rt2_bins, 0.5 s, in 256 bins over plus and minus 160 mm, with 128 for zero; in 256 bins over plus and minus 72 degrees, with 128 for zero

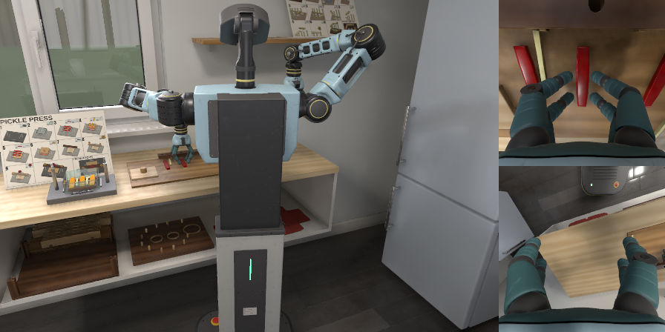R 348 -219 317, 0 0 -100, 0 100 0, 112, tips 19 -66 131, 19 66 131, -19 66 131, -19 -66 131. L 528 260 31, 0 0 -100, 28 -96 0, 25, tips 19 20 131, 19 -20 131, -19 -20 131, -19 21 131. Base. Camera -1078 95 656, 92 -9 -38, -9 -100 1

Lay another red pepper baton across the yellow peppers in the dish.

0 128 128 128 128 128 128 0 128 128 128 128 128 128 128 128 128 128 128 128 128 128 127 128 128 128 221 128 124 128 128 132 128 128 132 128 128 124 128 128 128 128
